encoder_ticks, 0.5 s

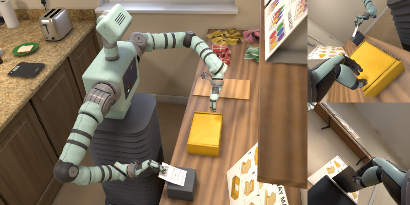R joints -14 75 -52 123 -70 -94 166, 305 -339 114, 94 1 -34, 34 0 94, 0, tips 13 36 104, 17 43 105, 3 43 105. L joints 69 51 -69 93 122 -63 -26, 472 86 127, 0 0 -100, -1 100 0, 20, tips 13 -23 105, 18 -56 105, 3 -56 105. Torso joints 314. Base. Camera 590 -1094 1162, -27 72 -64, 96 26 -11
1886,2897,1456,3449,1251,983,3932,0,13,36,104,17,43,105,3,43,105,2836,2630,1262,3108,3434,1331,1750,20,13,-23,105,18,-56,105,3,-56,105,314,0,0,2048

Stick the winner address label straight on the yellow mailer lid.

1963,2961,1469,3631,1418,1096,3711,0,16,60,91,16,27,97,4,34,100,2836,2629,1262,3107,3434,1331,1749,21,12,-23,105,18,-56,105,4,-56,106,314,0,0,2048
